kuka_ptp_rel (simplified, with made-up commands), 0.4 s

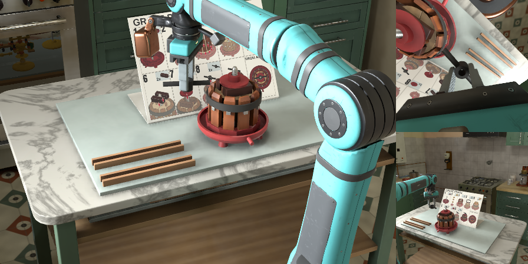R joints 3 -12 103 0 89 -39, 530 -22 187, 0 1 -100, -59 80 1, 30. Camera -651 798 914, 69 -50 -52, -58 -81 1

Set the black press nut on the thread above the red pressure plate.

PTP_REL {A1 10.48, A2 0.15, A3 -3.36, A4 0.10, A5 3.58, A6 -11.68}
GRIP(19.4)
